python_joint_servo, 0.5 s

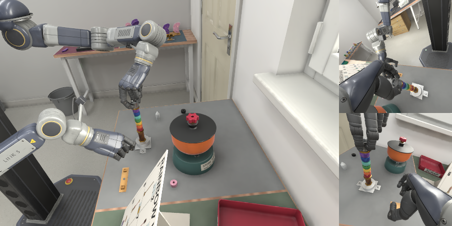R joints 50 34 -77 104 26 -67 45, 504 -78 94, 1 37 -93, 100 -1 1, 29, tips 16 17 107, 16 78 108, 6 44 74, -10 40 66, -22 39 60. L joints 11 81 -67 43 104 -101 -91, 540 43 206, -1 0 -100, 59 81 -1, 19, tips 15 -29 124, 24 -63 125, 6 -64 126, -10 -43 56, -22 -42 51. Torso joints 549. Base. Camera 769 -540 585, -15 80 -58, 99 12 -8
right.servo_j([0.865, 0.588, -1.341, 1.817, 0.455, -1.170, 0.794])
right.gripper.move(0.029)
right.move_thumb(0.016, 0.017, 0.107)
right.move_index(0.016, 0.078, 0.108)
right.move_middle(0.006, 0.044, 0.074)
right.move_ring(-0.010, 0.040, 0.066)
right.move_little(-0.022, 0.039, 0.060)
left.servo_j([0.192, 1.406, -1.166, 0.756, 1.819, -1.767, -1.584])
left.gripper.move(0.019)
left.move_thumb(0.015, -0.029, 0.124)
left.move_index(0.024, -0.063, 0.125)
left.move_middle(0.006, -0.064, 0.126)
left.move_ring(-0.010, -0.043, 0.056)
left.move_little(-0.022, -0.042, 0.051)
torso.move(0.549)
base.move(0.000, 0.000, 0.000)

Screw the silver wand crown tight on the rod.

right.servo_j([0.866, 0.588, -1.341, 1.817, 0.454, -1.170, 0.794])
right.move_thumb(0.015, 0.017, 0.107)
right.move_index(0.017, 0.078, 0.108)
right.move_little(-0.021, 0.039, 0.060)
left.servo_j([0.326, 1.358, -1.175, 0.982, 1.794, -1.577, -1.253])
left.gripper.move(0.022)
left.move_thumb(0.015, -0.027, 0.124)
left.move_index(0.024, -0.065, 0.125)
left.move_middle(0.006, -0.067, 0.126)
left.move_little(-0.021, -0.042, 0.051)
